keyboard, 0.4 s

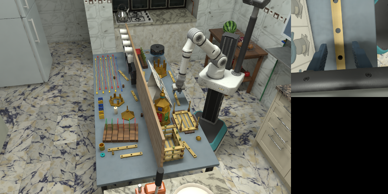R 295 1300 1622, -3 95 31, 99 -1 14, 46. Base. Camera 1369, 0 64 77, 100 0 0

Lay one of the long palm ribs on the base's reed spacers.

> f14
